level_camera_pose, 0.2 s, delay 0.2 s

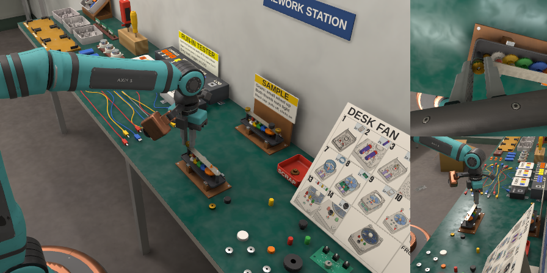R -53 756 985, 0 100 0, 88 0 -48, 17. Camera 1639, 0 60 80, 100 0 0
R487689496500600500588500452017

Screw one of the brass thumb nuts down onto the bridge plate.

R487689496500600500587500450032
